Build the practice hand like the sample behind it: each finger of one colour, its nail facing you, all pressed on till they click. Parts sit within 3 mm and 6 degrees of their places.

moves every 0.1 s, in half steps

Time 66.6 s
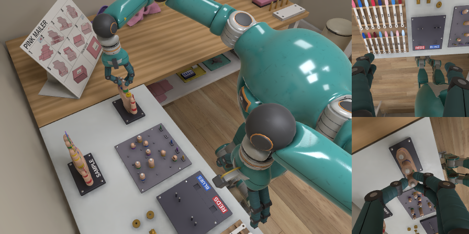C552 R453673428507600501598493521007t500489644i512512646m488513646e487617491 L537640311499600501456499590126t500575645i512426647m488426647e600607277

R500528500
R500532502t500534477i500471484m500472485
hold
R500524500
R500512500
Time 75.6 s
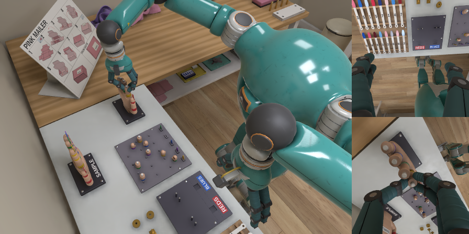C552 R456675423506600501600494500007t500488644i512512646m488513645e485617489 L537640311499600501456499590126t500575645i512426647m488426647e600607277

R500530500t500532480i500470483
R500532500t500533478i500471485m500473486
R500528500
R500518500
R500508500e500496498
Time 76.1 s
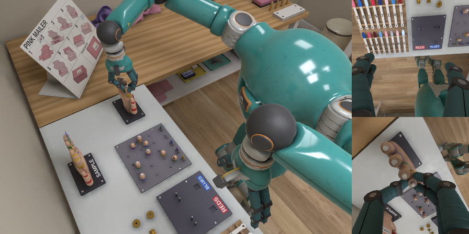C552 R456675423507600501600493500007t500489643i512512646m488513645e485618489 L537640311499600501456499590126t500575645i512426647m488426647e600607277

R500502500e502494500
R500496498e502494500
R500496498
R500496498
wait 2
Rt500518491i500484493m500485494
Rt500500499i500499500m500499500
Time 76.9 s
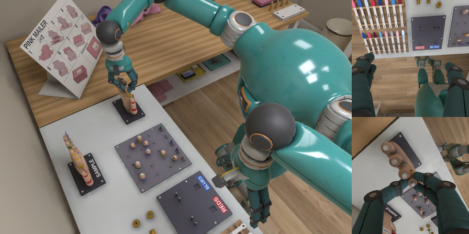C552 R456675423507600502600493500008t500488644i512513646m488513646e486616488 L537640311499600501456499590126t500575645i512426647m488426647e600607277

R500484498t500499500i500501500m500501500
R501470496500496500500t500498500i500502500m500503500
R508466477498480501500t500498499i500502499m500503499
R518482455498464501500t500497501i500504500m500503500
R524506436498446501500t500496501i500504500m500503500
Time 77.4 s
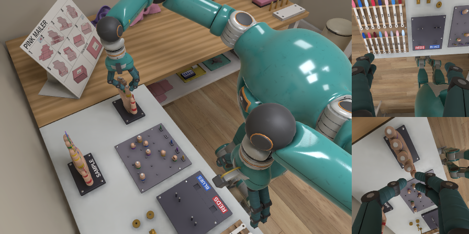C552 R459669416505600501598494520015t500484644i512516646m488517646e485615485 L537640311499600501456499590126t500575645i512426647m488426647e600607277

R526528428496430501500t500496501
R526542430496422501500t500497501m500502501
R524546438496422501500t500498501e483518454
R522550444496422501500
R519556447495420503500
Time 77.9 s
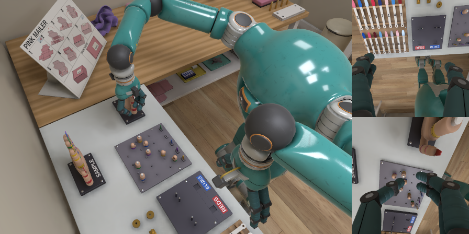C552 R465681398503600501559498580021t500480645i512518647m488519647e479620472 L537640311499600501456499590126t500575645i512426647m488426647e600607277

R518564451497422503500
R518570455498426501500
R513568466498438501500
R507562479498454501500
R504548491500472502500
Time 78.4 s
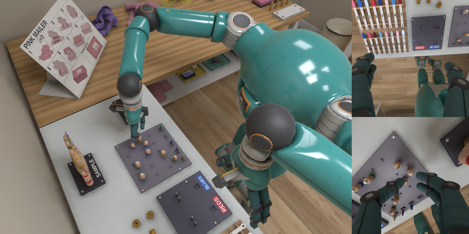C552 R469699389501600500507500600021t500480645i512519647m488519647e477630463 L537640311499600501456499590126t500575645i512426647m488426647e600607277

R502534499500486500500
R500516500
R500504500
hold
hold
R498514500t500501500i500499500m500499500e500498498
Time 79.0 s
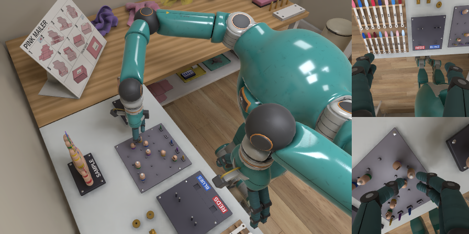C552 R469702389501600500503500600021t500480645i512519647m488519647e476632462 L537640311499600501456499590126t500575645i512426647m488426647e600607277

R496528499500500502500
R498530500
R500528502
R500516502
hold
